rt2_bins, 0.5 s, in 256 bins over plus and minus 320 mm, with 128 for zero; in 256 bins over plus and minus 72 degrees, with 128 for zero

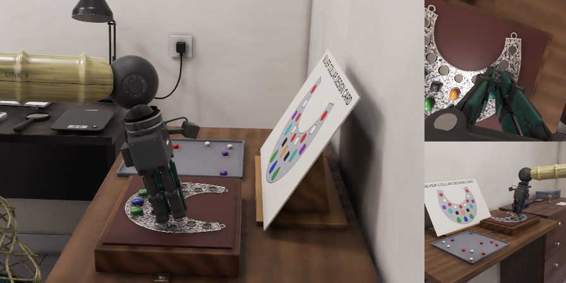R 850 -433 922, 25 4 -97, 17 -99 0, 12. Base. Camera 1123 -1292 1380, -21 91 -35, 97 23 1

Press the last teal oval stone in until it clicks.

0 128 128 128 128 128 128 193 128 128 128
